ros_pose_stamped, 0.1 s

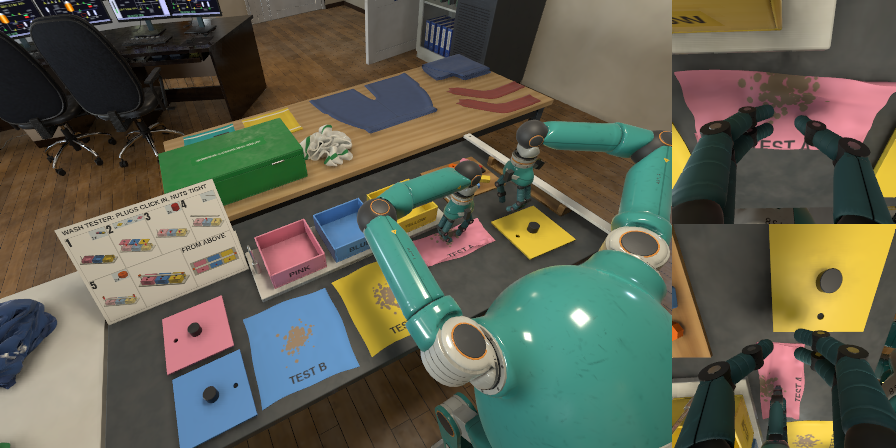R 430 -251 108, -1 0 -100, -100 0 1, 22, tips 0 -20 146, 12 19 147, -12 19 146. L 452 -78 36, 0 0 -100, -7 -100 0, 22, tips 0 20 145, 12 -19 147, -12 -19 147. Base. Camera -79 500 850, 66 -24 -71, -42 -90 -9
right_pose: {position: {x: 0.4296, y: -0.2512, z: 0.1078}, orientation: {x: 0.707, y: -0.708, z: -0.004, w: 0.004}}
right_gripper: {position: 0.0223}
right_thumb: {thumb_x: 0.0000, thumb_y: -0.0204, thumb_z: 0.1455}
right_index: {index_x: 0.0115, index_y: 0.0192, index_z: 0.1466}
right_middle: {middle_x: -0.0115, middle_y: 0.0188, middle_z: 0.1462}
left_pose: {position: {x: 0.4516, y: -0.0782, z: 0.0362}, orientation: {x: 0.999, y: -0.037, z: -0.002, w: 0.001}}
left_gripper: {position: 0.0223}
left_thumb: {thumb_x: 0.0000, thumb_y: 0.0203, thumb_z: 0.1453}
left_index: {index_x: 0.0115, index_y: -0.0190, index_z: 0.1468}
left_middle: {middle_x: -0.0115, middle_y: -0.0192, middle_z: 0.1467}
base: {forward: 0.0000, left: 0.0000, turn_left: 0.000}

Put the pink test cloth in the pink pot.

right_gripper: {position: 0.0222}
right_thumb: {thumb_x: 0.0000, thumb_y: -0.0204, thumb_z: 0.1453}
right_index: {index_x: 0.0115, index_y: 0.0189, index_z: 0.1465}
right_middle: {middle_x: -0.0115, middle_y: 0.0195, middle_z: 0.1468}
left_pose: {position: {x: 0.4497, y: -0.0775, z: 0.0312}, orientation: {x: 0.999, y: -0.037, z: -0.002, w: 0.001}}
left_thumb: {thumb_x: 0.0000, thumb_y: 0.0201, thumb_z: 0.1452}
left_index: {index_x: 0.0115, index_y: -0.0197, index_z: 0.1469}
left_middle: {middle_x: -0.0115, middle_y: -0.0195, middle_z: 0.1462}
